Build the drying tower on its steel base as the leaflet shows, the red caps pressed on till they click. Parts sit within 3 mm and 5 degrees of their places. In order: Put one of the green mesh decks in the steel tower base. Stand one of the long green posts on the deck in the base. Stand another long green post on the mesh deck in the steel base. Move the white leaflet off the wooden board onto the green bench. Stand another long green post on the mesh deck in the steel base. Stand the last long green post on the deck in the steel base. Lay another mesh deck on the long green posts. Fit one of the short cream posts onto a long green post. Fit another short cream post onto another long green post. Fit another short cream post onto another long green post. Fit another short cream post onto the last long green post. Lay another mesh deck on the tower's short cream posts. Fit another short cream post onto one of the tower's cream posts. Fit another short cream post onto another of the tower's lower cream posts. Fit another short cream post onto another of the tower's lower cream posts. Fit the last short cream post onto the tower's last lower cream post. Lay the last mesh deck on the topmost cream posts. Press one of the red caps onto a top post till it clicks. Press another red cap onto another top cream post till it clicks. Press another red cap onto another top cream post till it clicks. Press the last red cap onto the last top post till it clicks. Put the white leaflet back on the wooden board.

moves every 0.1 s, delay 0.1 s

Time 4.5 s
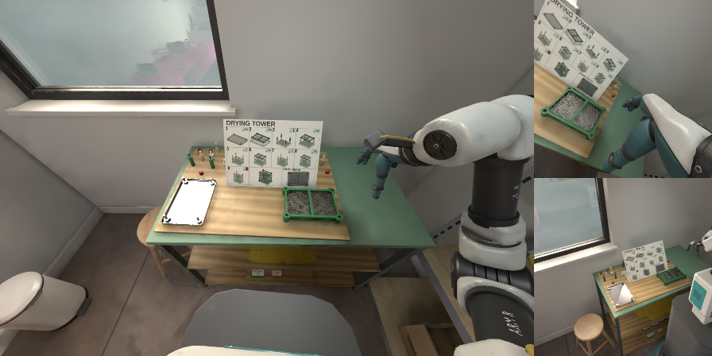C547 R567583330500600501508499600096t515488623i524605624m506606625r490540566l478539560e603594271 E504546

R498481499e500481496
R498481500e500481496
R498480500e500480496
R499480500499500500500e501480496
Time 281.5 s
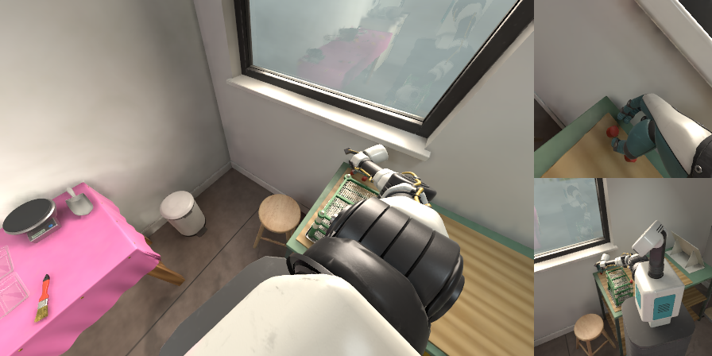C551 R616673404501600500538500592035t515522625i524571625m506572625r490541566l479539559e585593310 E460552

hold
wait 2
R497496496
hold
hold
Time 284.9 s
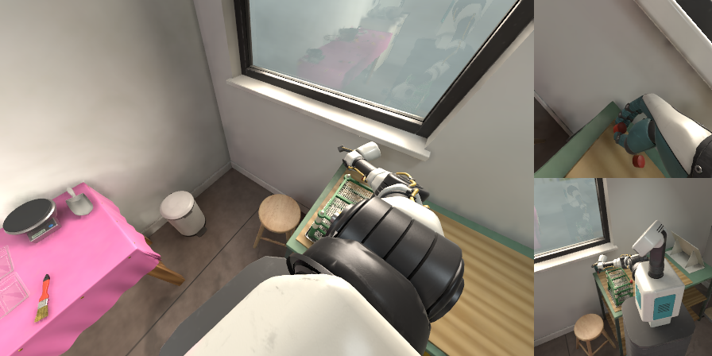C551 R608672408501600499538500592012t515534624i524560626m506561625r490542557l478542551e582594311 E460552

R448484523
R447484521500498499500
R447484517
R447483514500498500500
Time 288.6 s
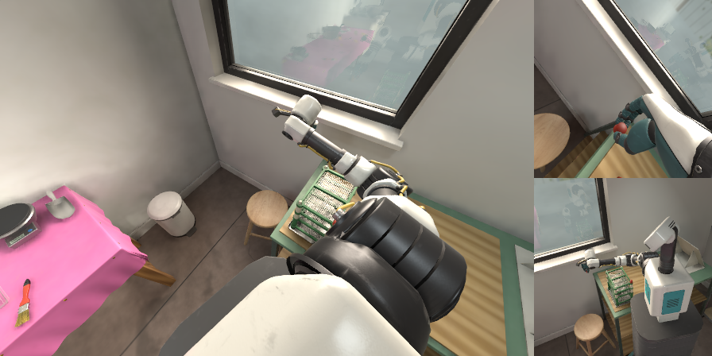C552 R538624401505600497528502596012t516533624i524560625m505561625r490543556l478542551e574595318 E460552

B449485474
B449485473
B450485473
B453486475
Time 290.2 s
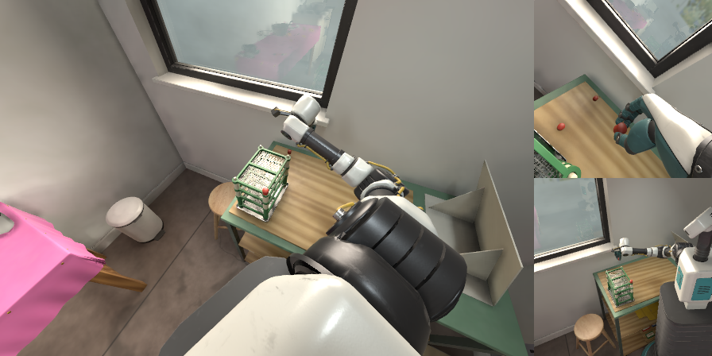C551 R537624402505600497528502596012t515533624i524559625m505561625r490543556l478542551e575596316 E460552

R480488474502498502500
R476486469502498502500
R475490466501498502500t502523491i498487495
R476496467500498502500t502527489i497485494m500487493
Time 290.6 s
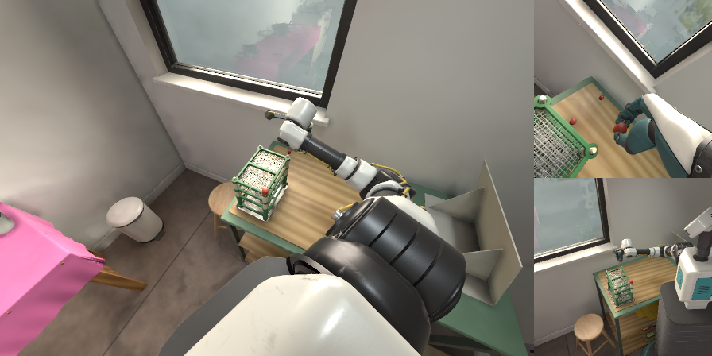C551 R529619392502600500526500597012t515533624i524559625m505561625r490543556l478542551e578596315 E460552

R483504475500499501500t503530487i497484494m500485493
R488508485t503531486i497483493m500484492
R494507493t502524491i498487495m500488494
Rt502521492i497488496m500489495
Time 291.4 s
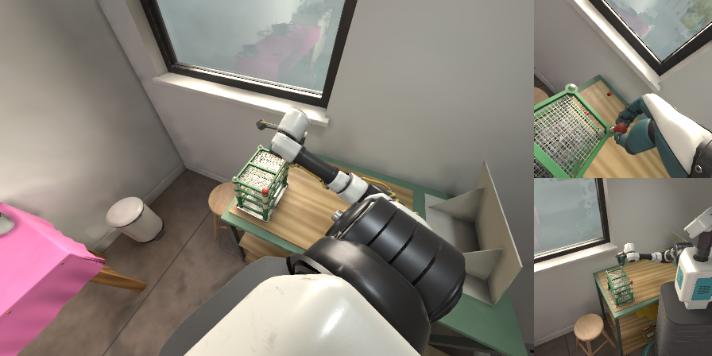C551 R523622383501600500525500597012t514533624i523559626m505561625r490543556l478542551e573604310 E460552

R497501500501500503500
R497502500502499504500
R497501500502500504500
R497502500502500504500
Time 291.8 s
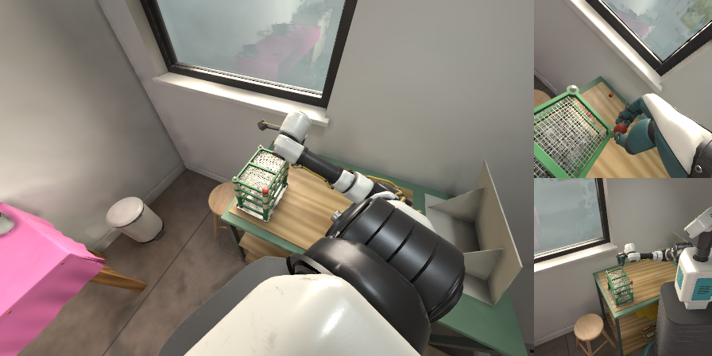C551 R523623383497600502524499597012t514533624i523559626m505561625r490543556l478542551e577602309 E460552

R497503500
R498505500
R498505500
R498505500
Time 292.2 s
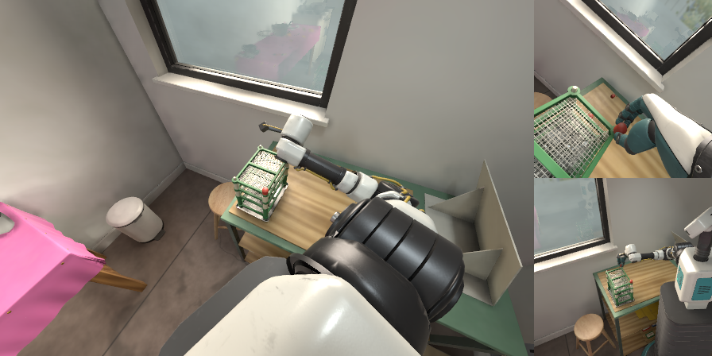C551 R522625383494600503524499597012t514533624i523559626m505561625r490543556l478542551e579600309 E460552

R498505499
R498505499
R499505499
R499505499
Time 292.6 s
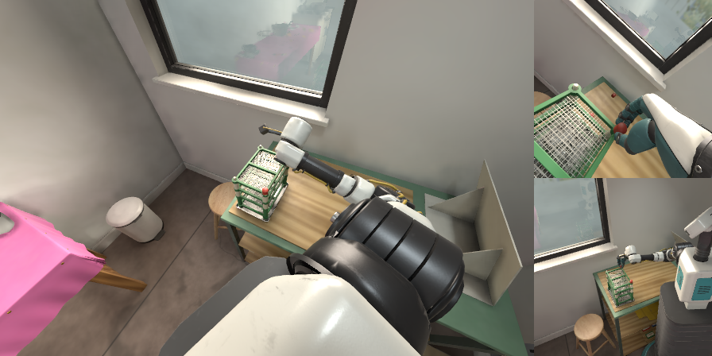C551 R522627383494600503524498597012t514533624i523559626m505561625r490543556l478542551e578603307 E460552

R499507499t503525490i498486494m500487494
R499509499t503528488i498484493m500486493
R499510500t504531486i497483492m500485492
R499512500
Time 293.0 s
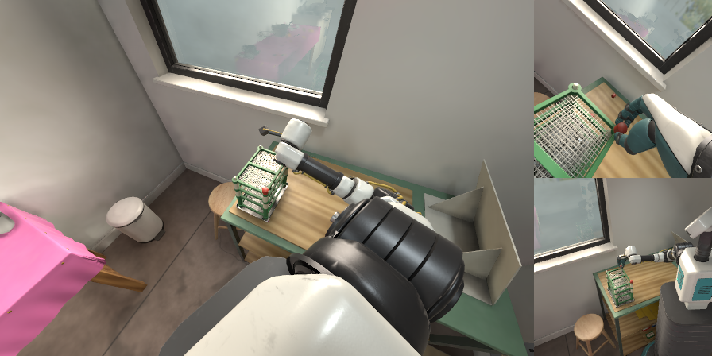C551 R522628384494600504524497597011t514533624i524558625m505561624r490543556l478542551e577604307 E460552

R498514499i496484493m500485493
R499515499i497485494m500486494
R499499500498500500500
R499499501
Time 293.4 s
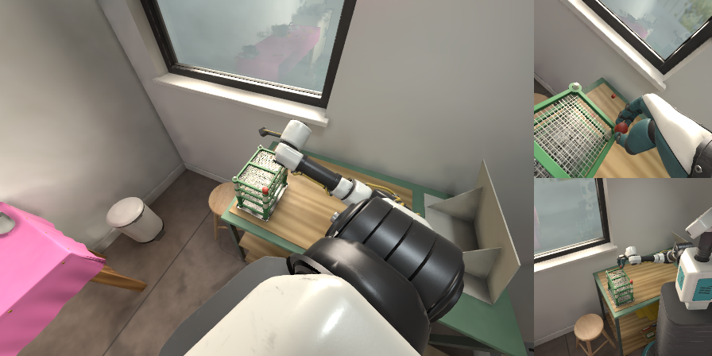C551 R522628385494600505524497597011t514534624i524559625m505561624r490543556l478542551e576605307 E460552

hold
hold
hold
R498501499500500500500
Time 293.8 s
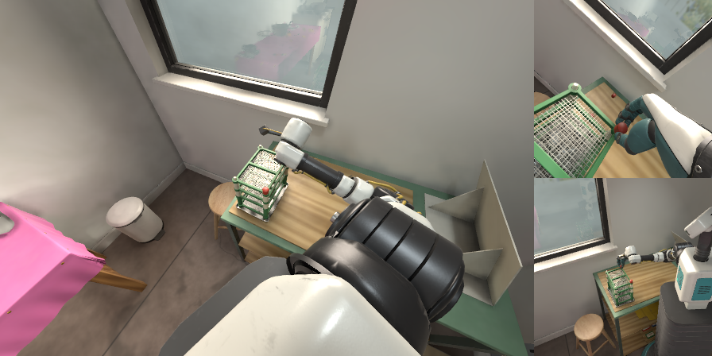C551 R522627384494600504524498597011t514534624i524559625m505561624r490543556l478542551e577603307 E460552

hold
R498500499499500500500t502516494i499492497m500492497
R498499499t501500500i500499500m500499500
Rt500498500i500502500m500502500
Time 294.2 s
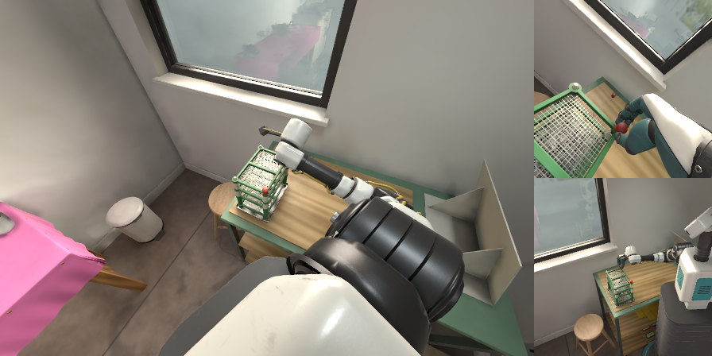C551 R522627384495600503524498597012t514533624i524559625m505561624r490543556l478542551e577604307 E460552

R498499499t500496500i500504500m500505500
R498494499t500500499i499502500m500502500
R498484501t500498500i500503500m500503500
R495475509500497500500t501492500i500509500m500507500r500498504l500498504
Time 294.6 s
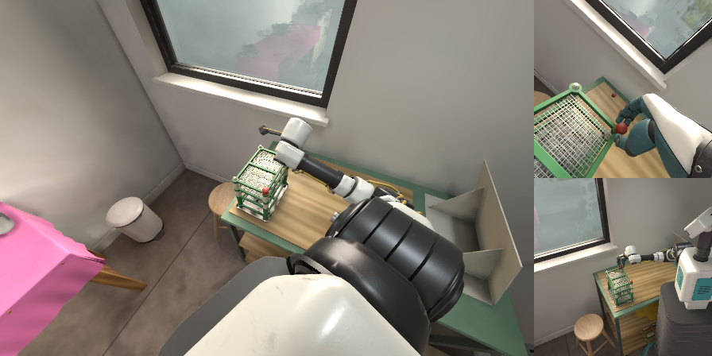C551 R522626383494600503524499597018t514530624i524562625m505565624r490543556l478542551e578603307 E460552

R490471521500492499500t501492501m501507501r500499503l500499503
R484470533500486499500m501505501r500498507l501498506
R480469541500483499500r500499504l500499503
R480469545500481500500l500500503
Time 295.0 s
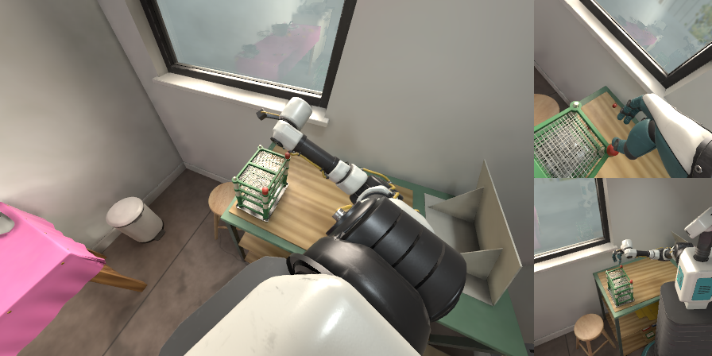C551 R518615393495600502511499599034t515523624i524571625m506571625r490541561l479540555e572601314 E460552

R480469545500481500500r500500502l500500502
R482470544501480499500r500500502
R484472541501480499500r500500502
R486473539501479499500r500500502l500500501
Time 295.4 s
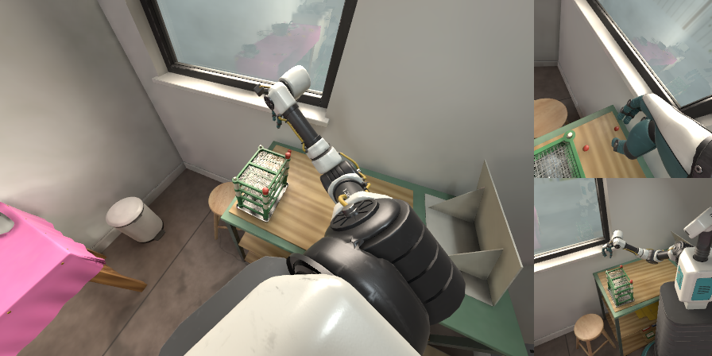C551 R511604411495600500484500599034t515522624i524571625m506571625r490540564l478539558e554599326 E460552

R487474536501479500500r500500502
R488475534502480500500l501500501
R490476532502480500500
R491478528502481499500
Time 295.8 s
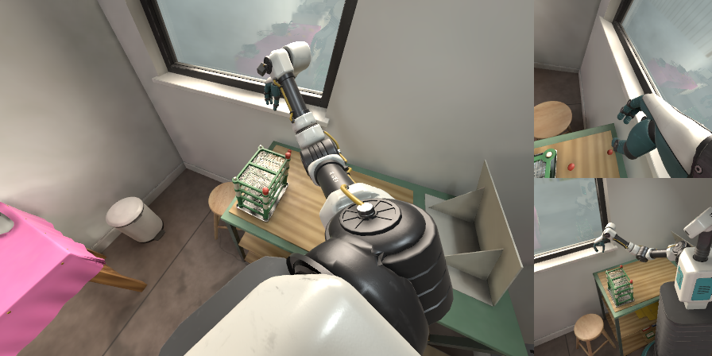C551 R506594426496600499457499590034t515522624i524571625m506571625r490540566l479539559e538588337 E460552

R492481524501482499500
R493484520501484500500
R494486516501487500500
R496489510502491500500
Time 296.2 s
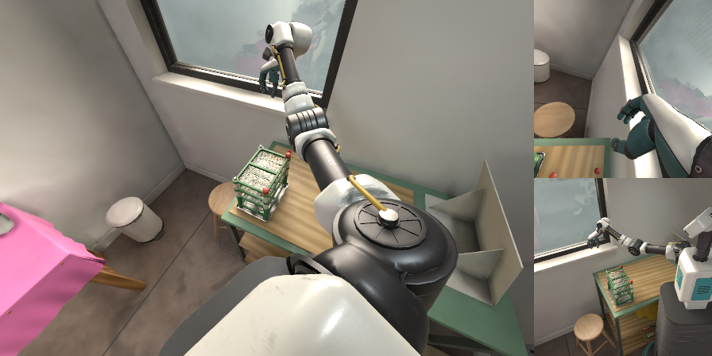C552 R503587436496600498436499577034t515522624i524571625m506571625r490540566l479539559e526569344 E460552

R498493504
hold
hold
hold
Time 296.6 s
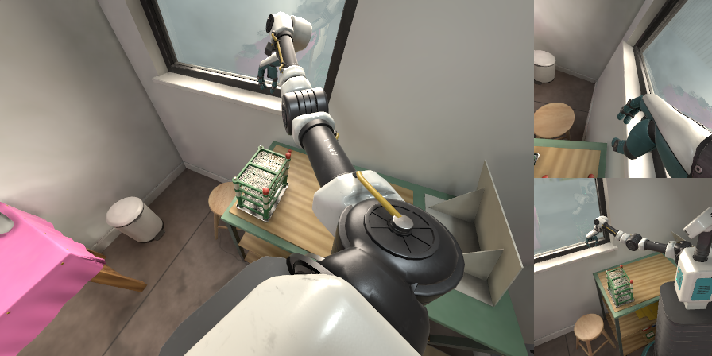C552 R503586439496600500432498573034t515522624i524571625m506571625r490540566l479539559e522557346 E460552

hold
hold
R500500496
R500505496e499502500
R500512497e500508501
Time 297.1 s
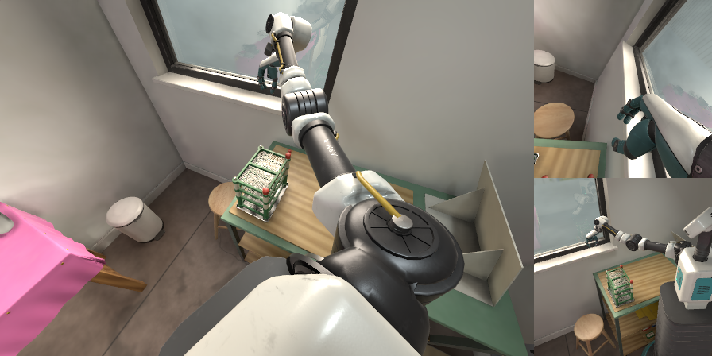C552 R503586439496600500432498573034t515522624i524571625m506571625r490540566l479539559e522557346 E460552

R499519497e500516501
R500521497500500500500e501520501
R500521497e501522501
R500520497e501522501
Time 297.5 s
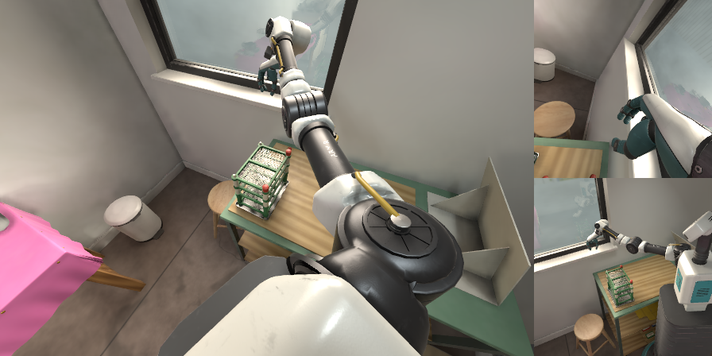C552 R503588439497600499432498573034t515522624i524571625m506571625r490540566l479539559e522559345 E460551

R500517496e500520501
R500515496e500518501
R500515496e500517502
R500513497e500516502
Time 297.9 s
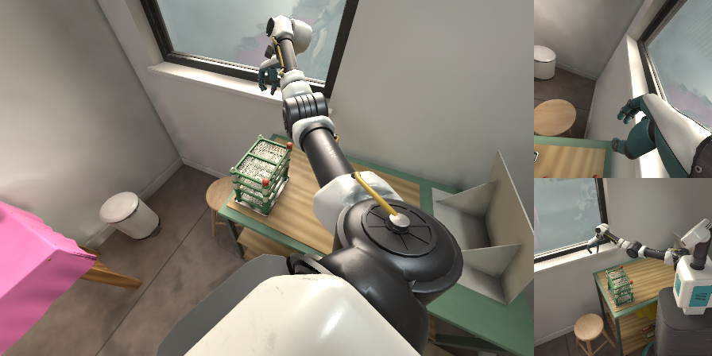C552 R503589438497600499432498573034t515522624i524571625m506571625r490540566l479539559e523560345 E460552

R500514497e500517502
R500515497500500500500e500518502
R500516497e500519502
R500517497e500521502
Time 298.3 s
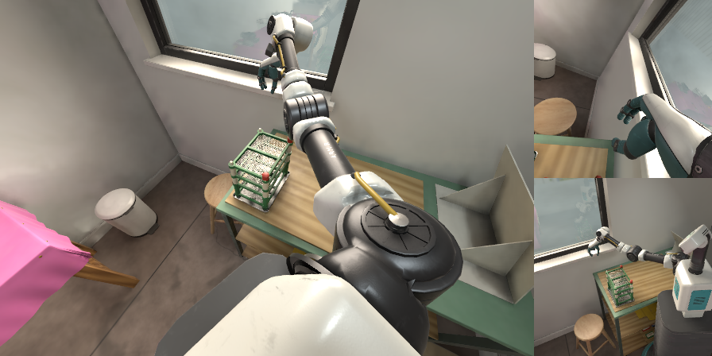C552 R504588437497600499432498573034t515522624i524571625m506571625r490540566l479539559e524561344 E460552

R500517497e500522502
R500518497e501523502
R500516497e501522503
R500516497e501523503
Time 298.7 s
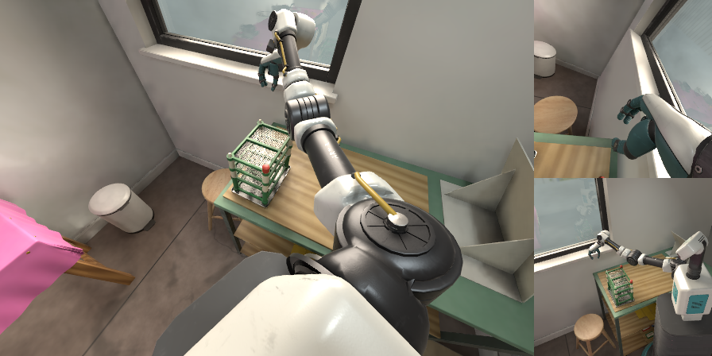C553 R505588435497600499432499573034t515522624i524571625m506571625r490540566l479539559e526563344 E460552

R500514497e501523503
R500510497e500519504
hold
hold
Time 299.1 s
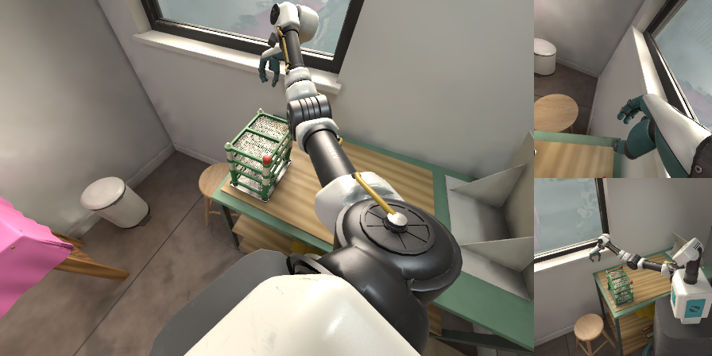C554 R507585433497600499432499573034t515522624i524571625m506571625r490540566l479539559e528564343 E460552

hold
hold
hold
R500500498
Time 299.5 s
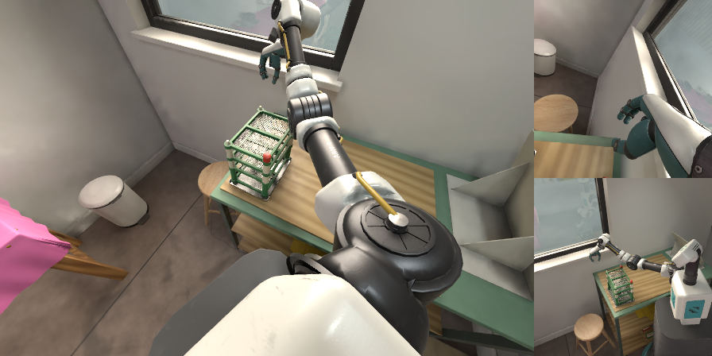C554 R508584433497600499432498573034t515522624i524571625m506571625r490540566l479539559e529564343 E460552

R502502495501498500500
R506508491501494500500
R512518485500488499500
R518527479500484499500
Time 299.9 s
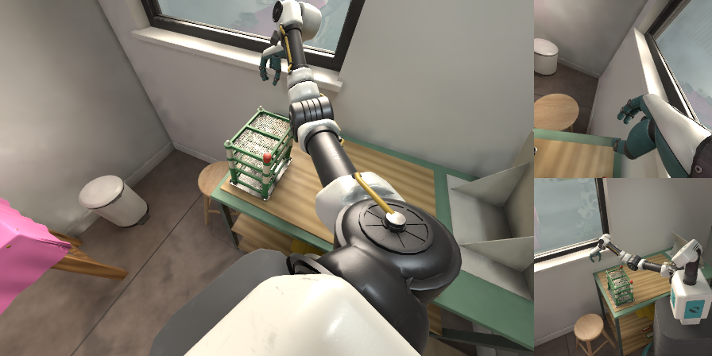C554 R509586432497600500429498571034t515522624i524571625m506571625r490540566l479539559e531566342 E460552

R523534475500481499500
R525539473500480500500
R524540473500479500500
R522542472500479500500
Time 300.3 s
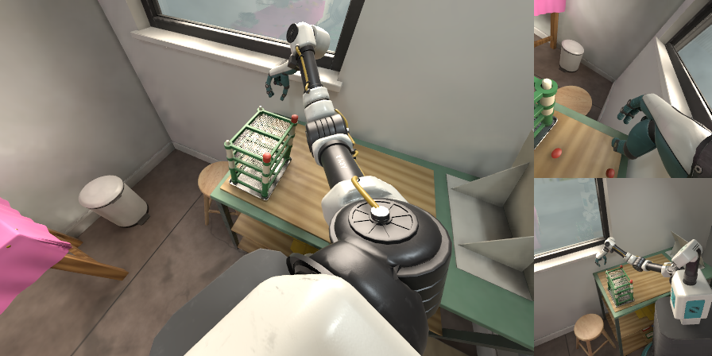C554 R517599423499600500414499551034t515522624i524571625m506571625r490540566l479539559e544577338 E460552

R517543471500479499500
R510544469500479499500
R502544469500480500500
R494543469500480500500
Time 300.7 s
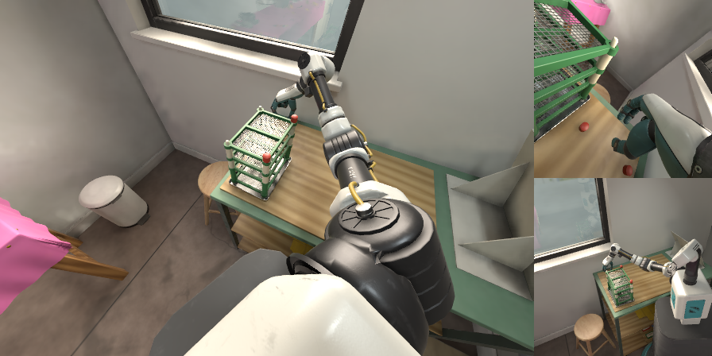C554 R523617412500600500403500524034t515522624i524571625m506571625r490540566l479539559e557584332 E460552

R490538473500483500500
R490529480500488500500
R493518488500493500500
R497508494
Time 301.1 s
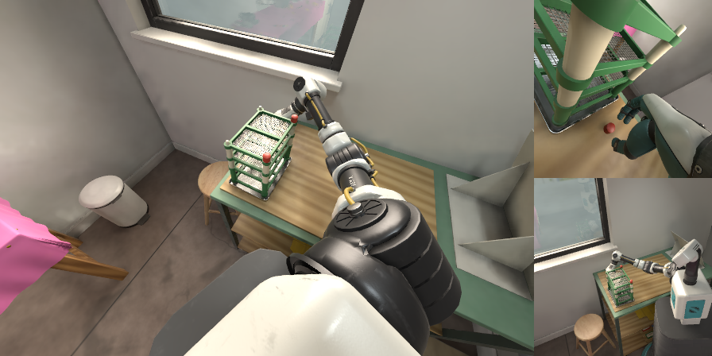C554 R520632403500600500400500501034t515522624i524571625m506571625r490540566l479539559e560591328 E460552

hold
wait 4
R500498498
hold
R501498498
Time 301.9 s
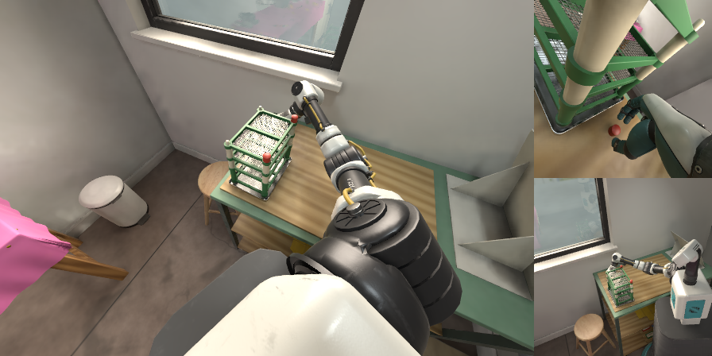C554 R520635401500600500400500498034t515522624i524571625m506571625r490540566l479539559e559592327 E460552

hold
hold
hold
R499505498t501504499i499499500m500498499
R498512498t501513497i499495499m500494498r500500498l500500499
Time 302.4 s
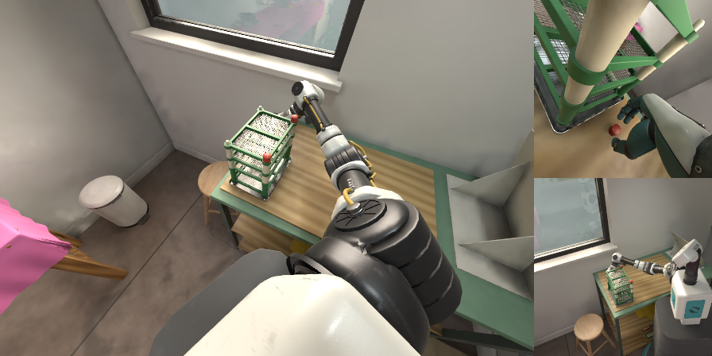C554 R520635401500600500400500498034t515522624i524571625m506571625r490540566l479539559e559592327 E460552

R498513498t500505500i500496500m500495500r499500500l500500501
R500508499i500496501
R500502499t499499502i500498501m500497502r500500501
Rt500502500i500496500m500496500
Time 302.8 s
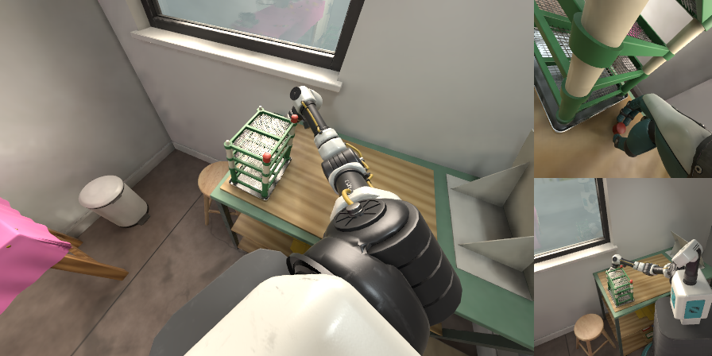C554 R520640401500600500400500498023t515528624i524567626m506566625r490540566l479539560e558594327 E460552

Rt500504500i500494500m500495500
Rt500505500i500494500m500494500
Rt500501500i500494500
Rt501507498i500496498m500497498l500500499
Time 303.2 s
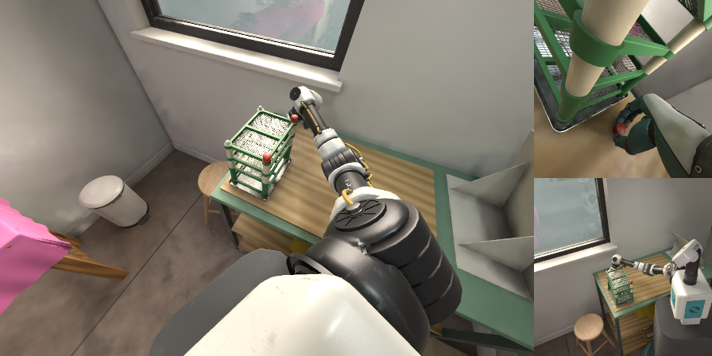C554 R519640401500600500400500498017t515530625i524562626m506562626r490540566l479539560e557594327 E460552

Rt502520493i498491496m500492495r500500497l500500497
Rt504532486i497487494m499487492
Rt504533485i497485494m499486493r500500497
R501492500500501500500t503529488i498486495m499487494r500500497l501501498
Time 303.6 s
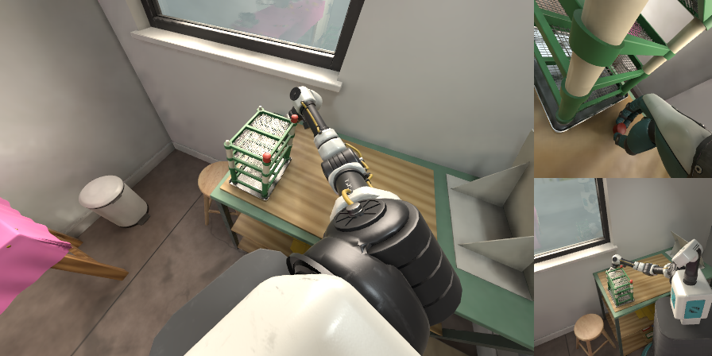C554 R519640401500600500400500498013t515533624i523560625m506561625r490540564l479540557e557594327 E460552

R503481503500503500500t502521492i499489496m500489495r500500497l501501498
R507467508500506500500l501501498
R511455513500511500500r500500497l500500498
R513446514500514500500l500500498
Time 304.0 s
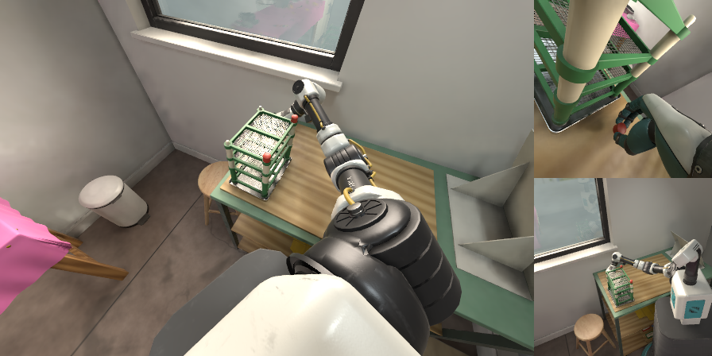C554 R521632404500600500400500504013t516533624i524560625m505561625r490540561l479541555e559591328 E460552

R511442511500515500500
R506440504501515500500m500490496r500501498l500501498
R500439497501515500500
R493440491500515500500
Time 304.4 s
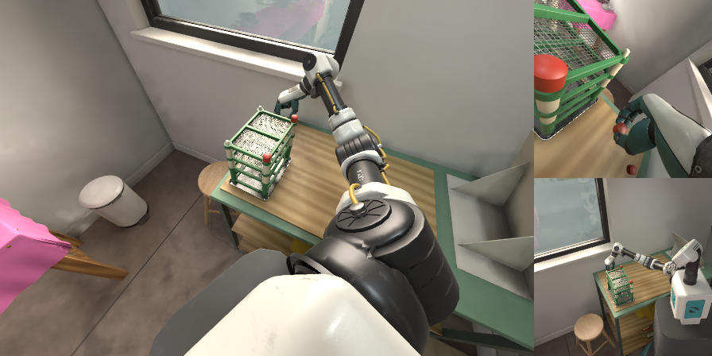C554 R525609408500600500403500525013t516533624i524560625m506561625r490541558l479541553e565583330 E460552

R486443486500516500500t501522492m500489495r499501498l500501498
R478448481500517500500t501523491i498488496m500488495
R469454476500518501500t502526489i497487495m500487493
R462465474500519501500t503529488i497485495m499485493r500502500
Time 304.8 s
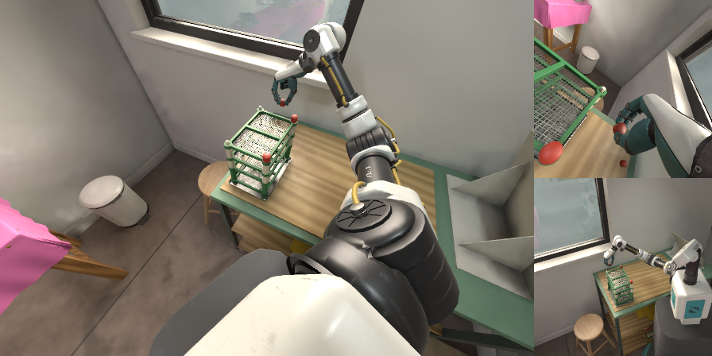C554 R518588403500600501411500546013t515533624i524560625m506561625r490542556l478542551e570578330 E460552

R456479474499519500500t504531486i497485494m499484492
R459493478499517500500r500501500
R468503485500512500500
R483507491500507500500
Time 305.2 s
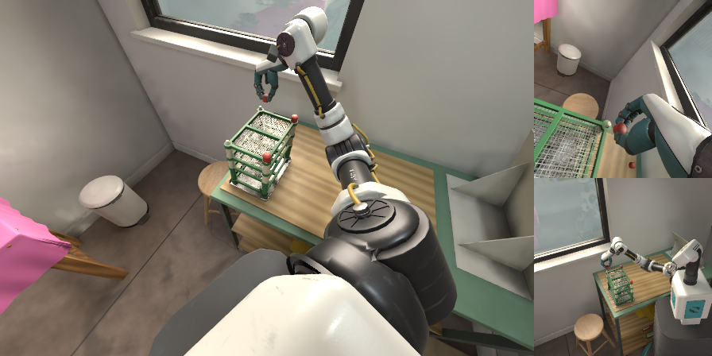C554 R503581394500600500425500567012t515533624i524560625m506561625r490543556l478542550e558585332 E460552

R493504495
Rt502523491i498489496m500488495
Rt502521492i498490496m500489495
hold
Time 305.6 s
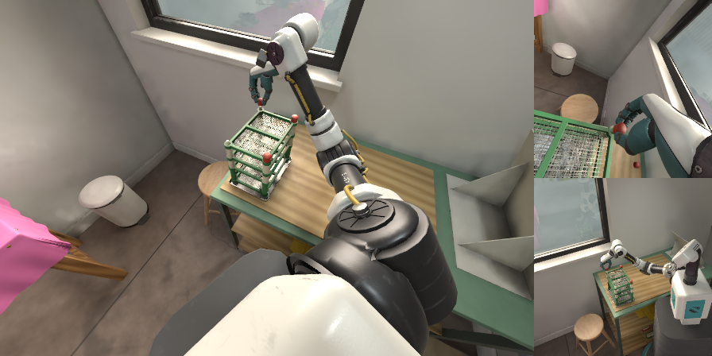C554 R500583392500600500428500570013t515533624i524560625m506561625r490543556l478542550e553589331 E460552

hold
hold
R500500499
R500502500501500501500
R500504500
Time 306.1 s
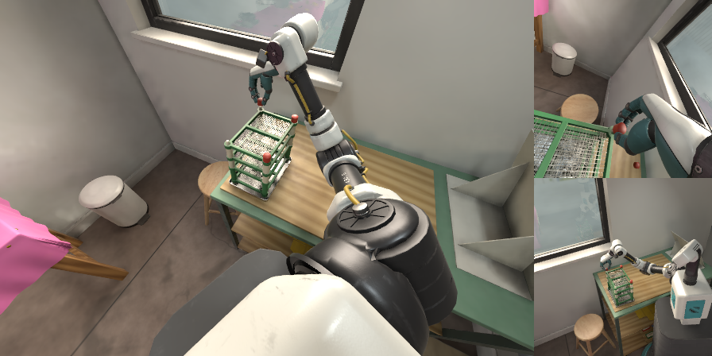C554 R500583392500600500428500570013t515533624i524560625m506561625r490543556l478542550e553589331 E460552

R500504499
R499504498
R499504498
R499504499
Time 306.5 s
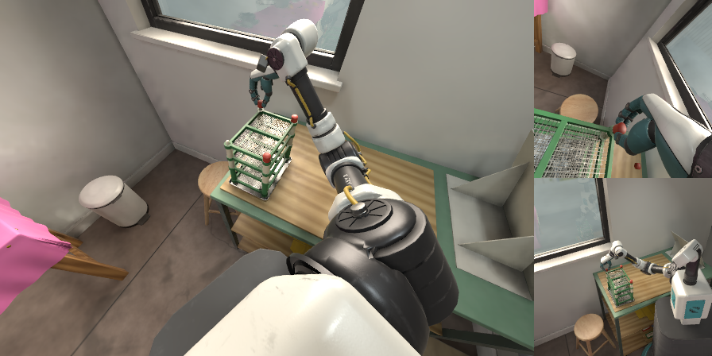C554 R500585393499600501428499570013t515533624i524560625m506561625r490543556l478542550e555590330 E460552

R500503499
R500503498
R500504498
R499504498
